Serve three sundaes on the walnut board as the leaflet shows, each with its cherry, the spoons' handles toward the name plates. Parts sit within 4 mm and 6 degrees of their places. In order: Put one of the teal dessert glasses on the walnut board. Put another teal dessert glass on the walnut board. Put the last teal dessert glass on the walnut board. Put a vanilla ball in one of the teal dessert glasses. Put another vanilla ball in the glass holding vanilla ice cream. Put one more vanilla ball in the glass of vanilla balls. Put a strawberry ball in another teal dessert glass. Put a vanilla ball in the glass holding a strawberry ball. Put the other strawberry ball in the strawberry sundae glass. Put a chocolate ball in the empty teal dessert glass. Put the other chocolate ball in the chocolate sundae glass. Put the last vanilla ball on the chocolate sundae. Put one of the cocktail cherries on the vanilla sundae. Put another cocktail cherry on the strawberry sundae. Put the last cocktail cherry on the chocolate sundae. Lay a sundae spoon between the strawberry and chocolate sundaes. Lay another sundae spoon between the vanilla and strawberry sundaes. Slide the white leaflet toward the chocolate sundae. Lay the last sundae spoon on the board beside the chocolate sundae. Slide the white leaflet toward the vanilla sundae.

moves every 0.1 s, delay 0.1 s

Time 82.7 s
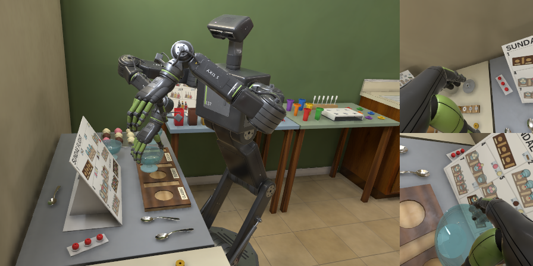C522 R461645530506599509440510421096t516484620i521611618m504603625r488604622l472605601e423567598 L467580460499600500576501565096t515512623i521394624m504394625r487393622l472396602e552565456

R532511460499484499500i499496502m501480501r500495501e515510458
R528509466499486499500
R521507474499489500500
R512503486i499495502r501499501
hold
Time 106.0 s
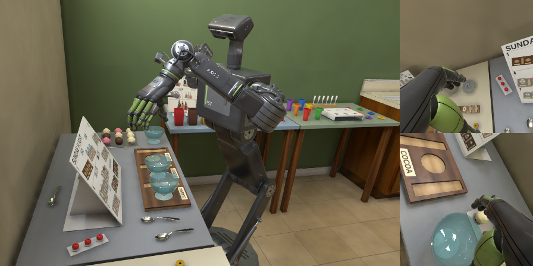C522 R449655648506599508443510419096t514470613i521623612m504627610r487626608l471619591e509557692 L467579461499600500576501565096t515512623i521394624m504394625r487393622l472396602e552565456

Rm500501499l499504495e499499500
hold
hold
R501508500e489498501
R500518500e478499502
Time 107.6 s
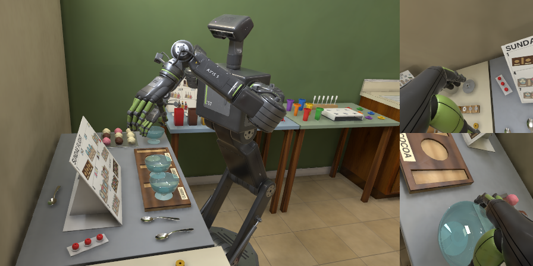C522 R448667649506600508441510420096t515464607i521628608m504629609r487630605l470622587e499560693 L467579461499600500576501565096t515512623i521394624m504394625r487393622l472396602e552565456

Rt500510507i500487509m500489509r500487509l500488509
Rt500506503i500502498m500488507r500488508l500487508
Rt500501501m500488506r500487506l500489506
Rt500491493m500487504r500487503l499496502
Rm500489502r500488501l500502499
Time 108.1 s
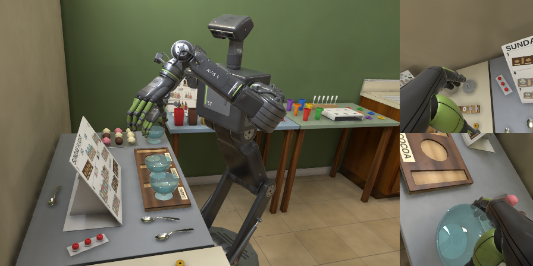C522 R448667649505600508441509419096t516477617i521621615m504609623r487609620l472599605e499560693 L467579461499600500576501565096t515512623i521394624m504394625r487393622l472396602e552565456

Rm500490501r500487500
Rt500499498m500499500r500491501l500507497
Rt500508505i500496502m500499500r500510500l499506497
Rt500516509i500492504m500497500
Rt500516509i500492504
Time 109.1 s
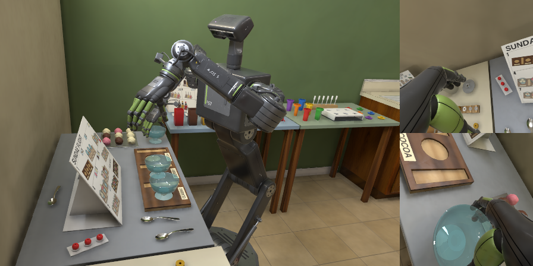C522 R448667649506600508441510420096t515475616i521617616m504600625r487607622l472604602e499559693 L467579461499600500576501565096t515512623i521394624m504394625r487393622l472396602e552565456

Rt499509503i500495502m500491500l500501499
R501498499t498509503i500495502m501489500l500503498
R501491499t498508503i500496502m501488500r500499500
R501482498500499500500t498509503i500495502m501485500
R502473490500494500500t498509503i500495502m501484500r500498500
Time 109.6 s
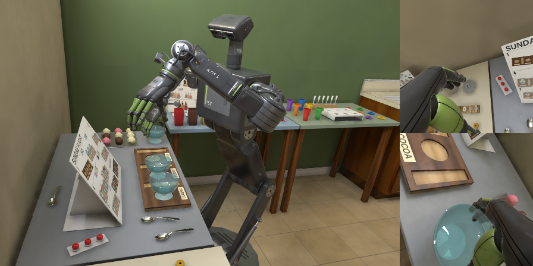C522 R448666649506600508441509420096t516480618i521612619m504601625r487605622l472606601e500559693 L467579461499600500576501565096t515512623i521394624m504394625r487393622l472396602e552565456

R504469480500489500500t497510503i500494502
R504477467500482500500
R505488458500477500500t496511503i499493503m501483500r500498500
R505495453500475500500
R505497454500475500500
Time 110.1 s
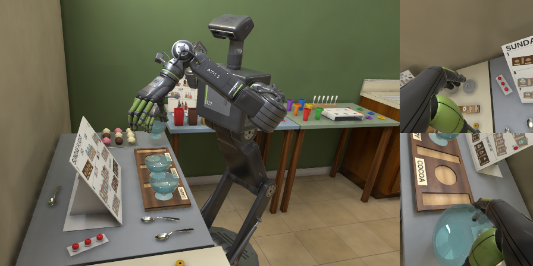C522 R450655636503600509463509407096t516482619i521611619m504601625r487603622l472606601e497554692 L467579461499600500576501565096t515512623i521394624m504394625r487393622l472396602e552565456

R505497454500474500500t496510502i499492503m501482500r500498500
R506496454500474500500
R506495454499475500500
R506495454499475500500
R505496455500475500500
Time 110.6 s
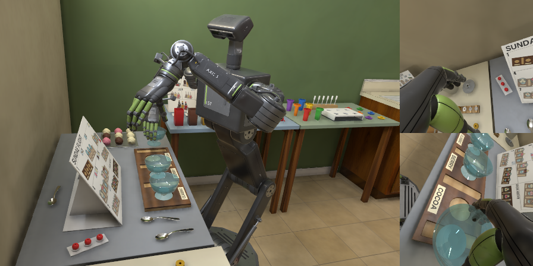C522 R452653612499600510510510401096t516482620i521612619m503601625r487601622l472606601e472561688 L467579461499600500576501565096t515512623i521394624m504394625r487393622l472396602e552565456

R505496456500476500500
R504496462499479500500
R504496470499483500500t496509502i499490503m502481500r501499500
R503497483500491501500
R503498495500497501500
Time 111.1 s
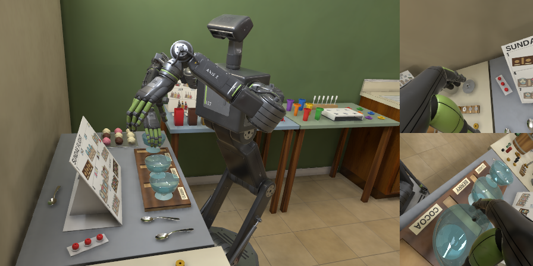C522 R454652591495600508549510413096t516482620i521611619m503601625r487601622l472606601e449575677 L467580461499600500576501565096t515512623i521394624m504394625r487393622l472396602e552565456

hold
R502498501
hold
hold
R499508497501499498500
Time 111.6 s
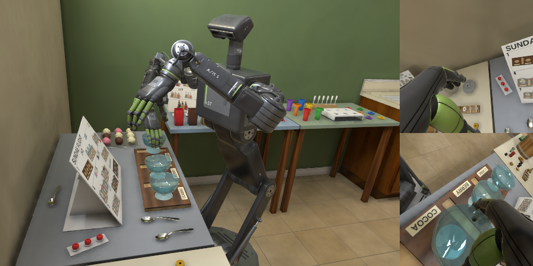C522 R455652590494600508551510415096t515481619i521610619m504601625r488601622l472606601e448576675 L467579461499600500576501565096t515512623i521394624m504394625r487393622l472396602e552565456

R499517496503499496500
R500521497t497510502i498493502r500500501
R501519499501499499500
R501514500r500498501
R501508500
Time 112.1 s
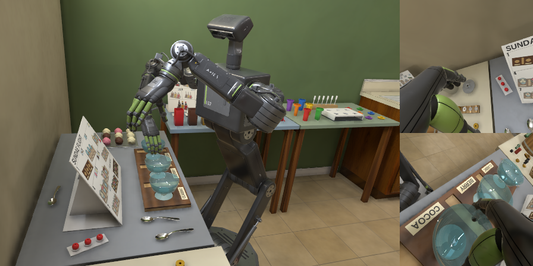C522 R454660588498599511553510416096t516482619i521610619m504601625r488602622l472606601e443580671 L467580461499600500576501565096t515512623i521394624m504394625r487393622l472396602e552565456

R502503501
R501500500
hold
hold
R501500500t499506502i499497501m501491500r500499500
Rt499500500i500500501m500500501r500501500
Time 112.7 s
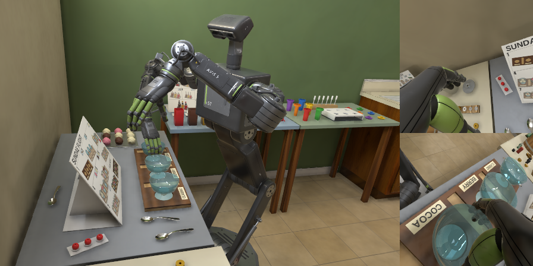C522 R454663589498599511553510416096t516482619i521610619m504601625r487601623l472606601e443581670 L467579461499600500576501565096t515512623i521394624m504394625r487393622l472396602e552565456

Rt499498499i500502499m500502500r500502500l500502499
Rt500496497i500504497m500504500r500505500l500505497
Rt501492495i500512491m500516492r500518491l499512491
Rt499485487i500515489m500524485r500525484l498514487
R501499500t497489490i500512492m500519487r500519486l498511489
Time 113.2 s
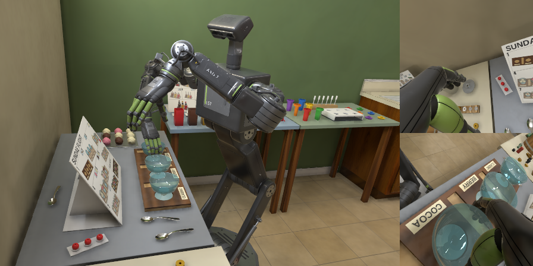C522 R454663589498599511553510416096t517476616i521617615m504608624r487608621l472612597e443581670 L467580461499600500576501565096t515512623i521394624m504394625r487393622l472396602e552565456

Rt498492494m500511492r500510492
Ri500500501
hold
Ri500499501l500501499
hold
hold
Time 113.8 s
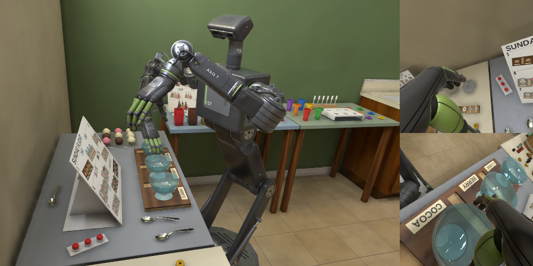C522 R454663589498599511553510416096t515466608i521627609m503628611r487628607l470623586e443581670 L467579461499600500576501565096t515512623i521394624m504394625r487393622l472396602e552565456

R501492500
R501484500
R500475502
R497468506
R489467515
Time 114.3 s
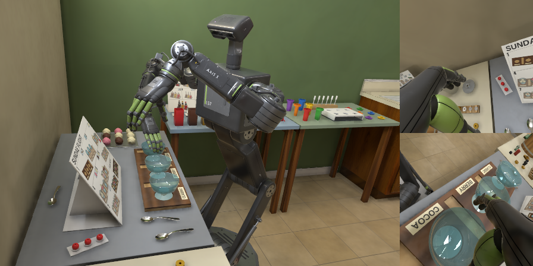C522 R454655589498599511553510416096t515466609i521627609m503628610r487628607l470623586e444579672 L467580461499600500576501565096t515512623i521394624m504394625r487393622l472396602e552565456

R482471524
R480478526
R484484521e516494513
R491491512
hold
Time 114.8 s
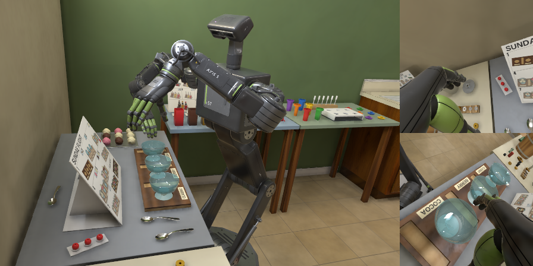C522 R445643600498599511553510416096t515466609i521627609m503628610r487628607l470623586e454572680 L467579461499600500576501565096t515512623i521394624m504394625r487393622l472396602e552565456

R501499500
hold
hold
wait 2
R502499501
hold
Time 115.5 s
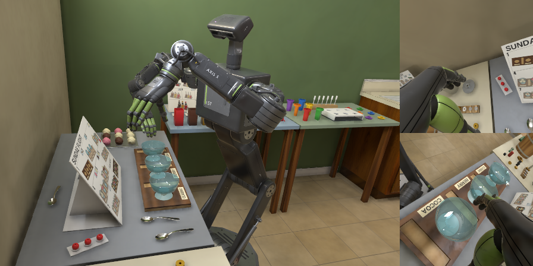C522 R444643600498599511553511416096t515466609i521627609m503628610r487628607l470623586e455572681 L467579461499600500576501565096t515512623i521394624m504394625r487393622l472396602e552565456

hold
R501499500
hold
Rt500501500i500499501m500499500
Rt500505504i498495506m500485504r500492504l500499502
Rt502511509i496487511m501443499r500455508l501482514
Rt501517512i495482512m502427479r501422486l506441516
Rt500517510i496483509m502439460r502428463l509422489
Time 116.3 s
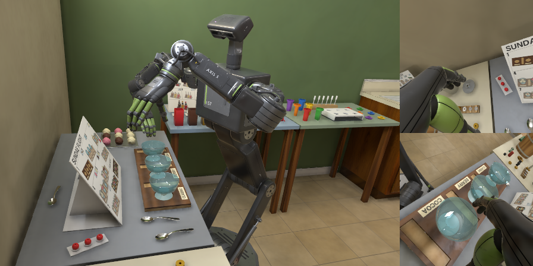C522 R444643600498599511553511416096t516470613i519622615m504605615r487613613l470618591e455572681 L467579461499600500576501565096t515512623i521394624m504394625r487393622l472396602e552565456

Rt501512506r505461457l508440458
Rm501491483r502490475l506474460
Rt499502501m500498495l501496482
Rt498500500l500500498
Rr500500498l501500498
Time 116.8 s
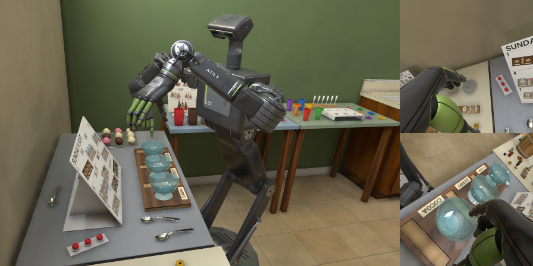C522 R444643600498599511553511416072t517488623i515606624m506544575r490540570l478539563e455572681 L467579461499600500576501565096t515512623i521394624m504394625r487393622l472396602e552565456

Rr500500498l500501497
Rr500500498l500500498
Rr500500498l500500499
R501500501500501500500t500510501i500490502r500500498
R496502506500507499500t500516502i500482502
R491505511501513498500t500515501i500484501
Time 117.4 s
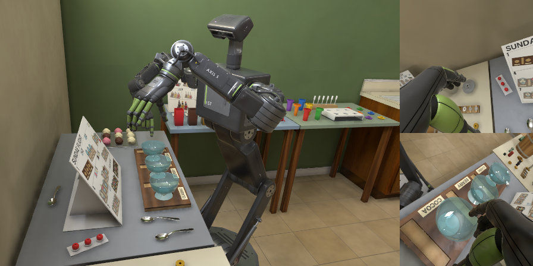C522 R444643601498599511553510416068t515490624i515603624m506544575r490540567l479539560e455571681 L467579461499600500576501565096t515512623i521394624m504394625r487393622l472396602e552565456

R487507517501519497500t500512500i500488500
R484509520501523497500t500510500i500495500
R483510522501525496500t500506500i500495500
R483510522500525496500
R482510522500525496500t500510499i500489499m500500498r500500498l500500498
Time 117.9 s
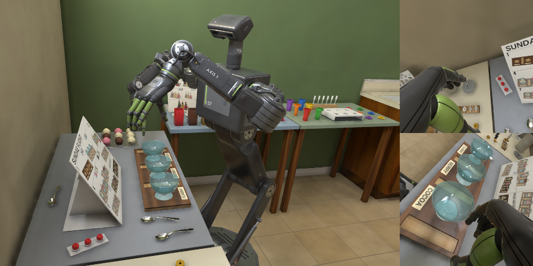C522 R437648609508599512521510403039t515510625i515584625m506544575r490540566l479539560e462568685 L467579461499600500576501565096t515512623i521394624m504394625r487393622l472396602e552565456

R482510523500525496500t500503500i500496500m500500499r500500499l500500499
R483510523499525496500t500499500i500502500
R483510523499526497500m500500501r500500501l501500501e511499505
R483510523499525497500
R483509523498525497500
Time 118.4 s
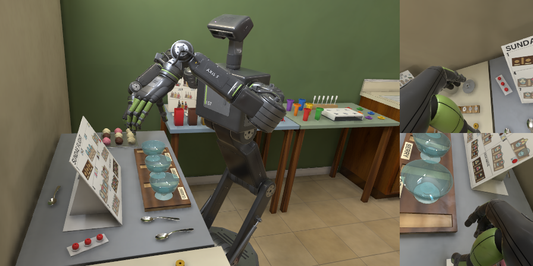C522 R427654621521598504475509404034t515513625i515581625m506544574r490540566l478539559e467566687 L467579461499600500576501565096t515512623i521394624m504394625r487393622l472396602e552565456

R484510523498525497500
R485509521498523497500
R487507518498519498500
R490505514498515499500
R495503508499509500500
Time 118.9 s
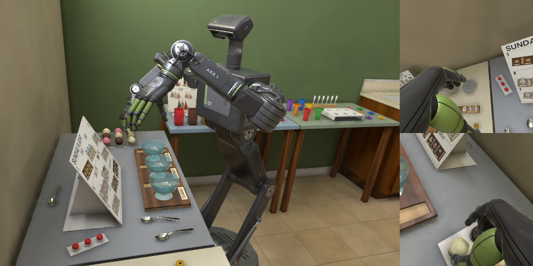C522 R418660631526596490438509422036t515512625i515582625m506544574r490540566l479539560e470566689 L467579461499600500576501565096t515512623i521394624m504394625r487393622l472396602e552565456

hold
hold
hold
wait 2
R502498499
hold
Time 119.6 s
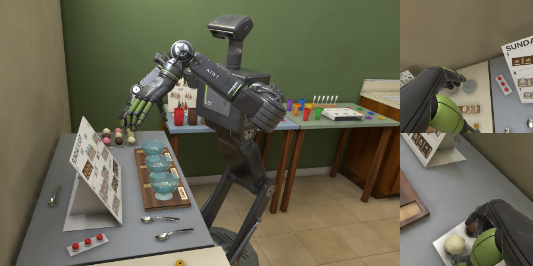C522 R417661633525596487432508428036t515512625i515582625m506544574r490540566l479539560e471566689 L467579461499600500576501565096t515512623i521394624m504394625r487393622l472396602e552565456

hold
hold
R501509500500500499500
R501519499
R501523499
R501522500
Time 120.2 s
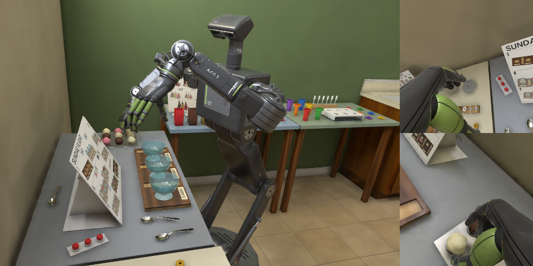C522 R417665633526596487432509427036t515512625i515582625m506544574r490540566l479539560e468568688 L467579461499600500576501565096t515512623i521394624m504394625r487393622l472396602e552565456

R501517500
R502511500
hold
R501500500
hold
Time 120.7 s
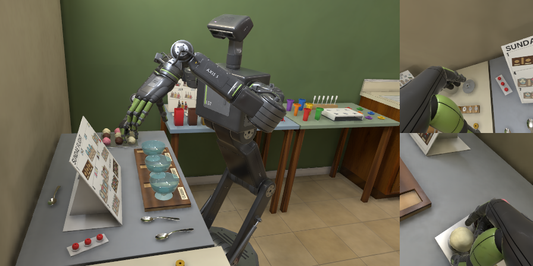C522 R417673633526596487432509427036t515512625i515582625m506544574r490540566l479539560e465572687 L467579461499600500576501565096t515512623i521394624m504394625r487393622l472396602e552565456

hold
Rt500506500i500495500
hold
Rt500506500i500495500
Rt500504500i500495500
Rt500504500
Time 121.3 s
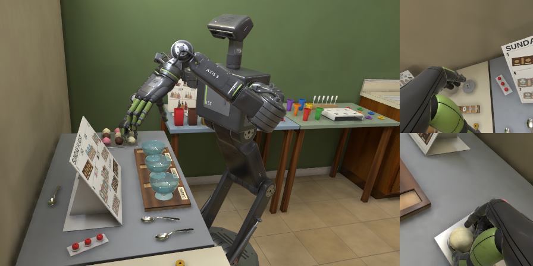C522 R417673633526596487432509427028t515517625i515577625m506544574r490540566l479539560e465572687 L467579461499600500576501565096t515512623i521394624m504394625r487393622l472396602e552565456

Rt500499500i500496500
Ri499496500
Ri499499500
Rt500506499i500497499r500500499
Rt500511499i501493499m500500497r500500497l500500498
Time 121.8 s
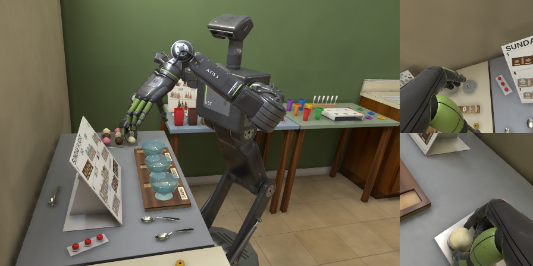C522 R417673633526596487432509427027t515517625i515573625m506544574r490540566l479539560e465572687 L467579461499600500576501565096t515512623i521394624m504394625r487393622l472396602e552565456

R502497500t500514498i501489498
R502491500i501489498m500500497r500500497l501500497
R501482499t501512498i501488498m500500497r500500497
R502469497500499500500m500500497r500500497l501501497
R504459494500497500500m500500497r500500497
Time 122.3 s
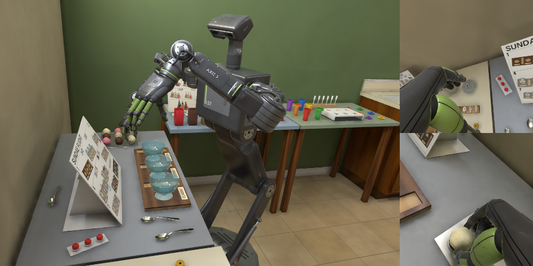C522 R417671633526596487432509427023t515520624i515572625m506544571r490540563l479539557e466570687 L467579461499600500576501565096t515512623i521394624m504394625r487393622l472396602e552565456

R511457480500491500500m500500497r500500497l500500498
R519463465499485499500m500500497r500501497l500500498
R524474453499480499500
R526485447500477500500m500500497r500501498l500501498
R528490444500476500500
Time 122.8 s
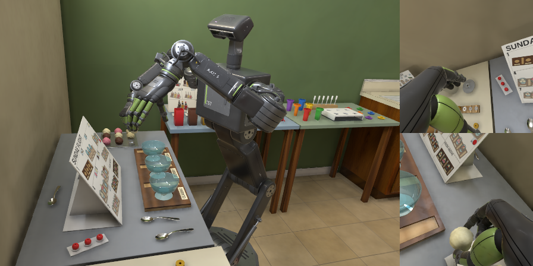C522 R424651620528596492448508415023t515520625i515572625m506544566r490541558l479540553e469564688 L467579461499600500576501565096t515512623i521394624m504394625r487393622l472396602e552565456

R529490444500475500500
R529490444500475500500m500501499r499501499l500501499
R529491445499476500500
R530491445499476499500
R530492445500476500500r500502499
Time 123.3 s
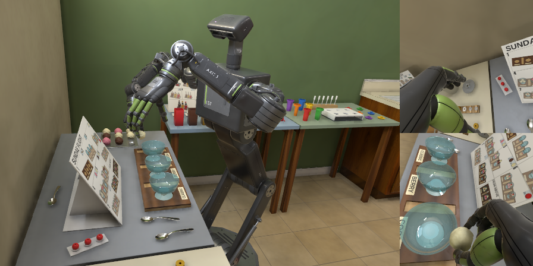C522 R439646591528596506491509401023t515520625i515572625m506545563r490542557l478541551e452572678 L467580461499600500576501565096t515512623i521394624m504394625r487393622l472396602e552565456

R529493444500476500500
R529494444499476500500e458526442
R529495445499477500500e463523435
R530496445499477500500e469521429
R531498445499476500500
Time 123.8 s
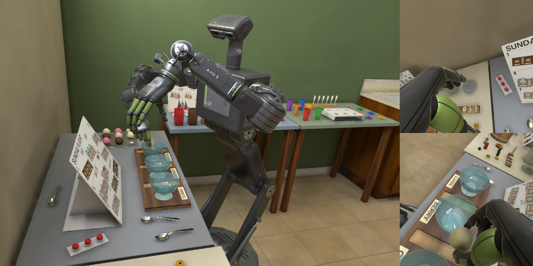C522 R454643562523596517535509407023t515520625i515572625m506545563r490543556l478541551e430587651 L467580461499600500576501565096t515512623i521394624m504394625r487393622l472396602e552565456

R530498444499476500500
R530499445500476500500
R530501446500475500500
R530504447499475500500e510507420
R528506451499477500500
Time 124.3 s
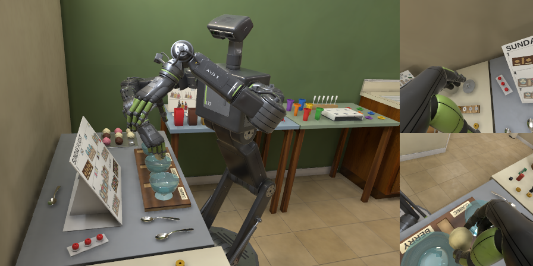C522 R470643533513596526572509431023t515520624i515572625m506545563r490543556l478541551e424596608 L467580460499600500576501565096t515512623i521394624m504394625r487393622l472396602e552565456

R522510463499481500500
R515514476499485500500
R507510490499491501500
R502503498
hold
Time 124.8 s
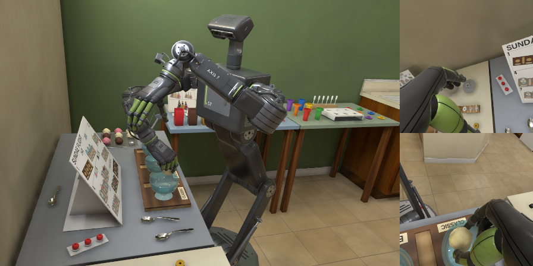C522 R479649516505596529590508457023t515520624i515572625m506545563r490543556l478541551e432599582 L467580460499600500576501565096t515512623i521394624m504394625r487393622l472396602e553565456

hold
hold
hold
R500499502
R499499503
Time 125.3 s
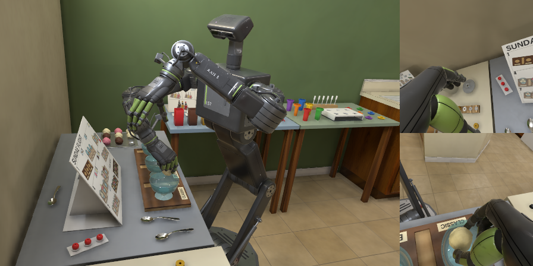C522 R479649516504596528590509458023t515520624i515572625m506545563r490543556l478541551e432599582 L467580460499600500576501565096t515512623i521394624m504394625r487393622l472396602e553565456

hold
hold
hold
R500509501
R500519500
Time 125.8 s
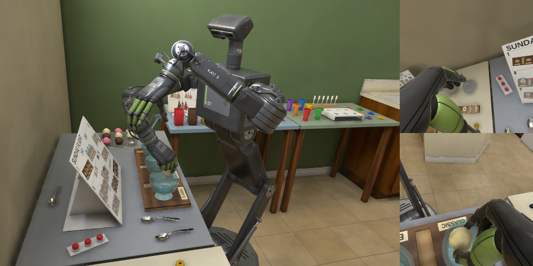C522 R479649516504596528590509458023t515520624i515572625m506545563r490543556l478541551e432599582 L467580460499600500576501565096t515512623i521394624m504394625r487393622l472396602e553565456

R500524499
R500522499
R500517500
R501511501
hold
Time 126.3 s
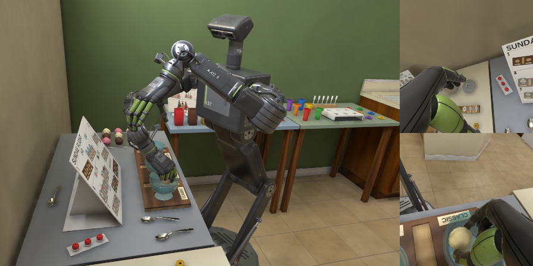C522 R479660515504596528590509458023t515520624i515572625m506545563r490543556l478541551e435605581 L467580460499600500576501565096t515512623i521394624m504394625r487393622l472396602e553565456

R500501501
R500500502
hold
Rt501509498i501491498
Rt500503500i500497500
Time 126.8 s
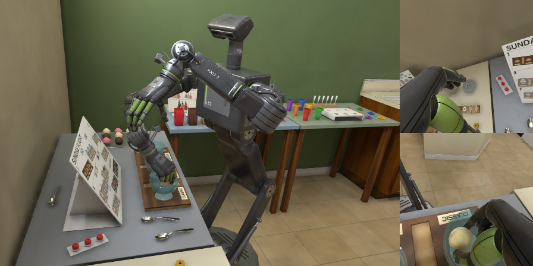C522 R479661515504596528590509458023t515520624i515572625m506545563r490543556l478541551e435605581 L467580460499600500576501565096t515512623i521394624m504394625r487393622l472396602e553565456

Rt500499500i500501500
Rt500497500i500503500
Rt500496500i500504500
hold
Ri500503500m500500501
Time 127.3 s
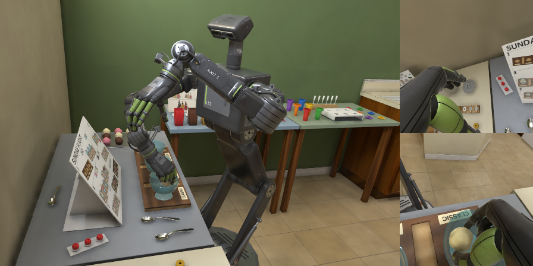C522 R479661515504596528590509458028t515517625i514575625m506545563r490543556l478541551e435605582 L467580460499600500576501565096t515512623i521394624m504394625r487393622l472396602e553565456

Rt500499500m500499502r500499502l500499501
R500498501e499496498
R500491502l500500501
R500481503500501500500
R497472511500505500500t500501500m500500503r500500502l501499503
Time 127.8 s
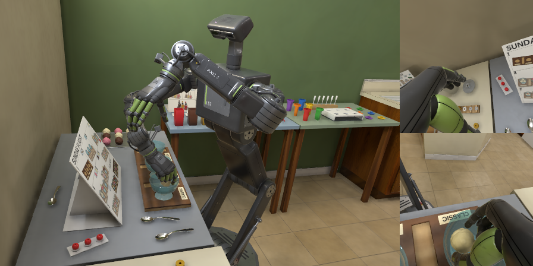C522 R479660515504596528590509458030t515516625i514578625m506544565r490542558l478541552e434604581 L467580460499600500576501565096t515512623i521394624m504394625r487393622l472396602e553565456

R492468522500510500500m500500506r500500503l501499504
R485478535500517500500m500500506r500498506l500499503
R480490545500523500500m500500506l500500502
R478498550500526499500l500500502e486492572
R478499550500527499500r500500502e493489573
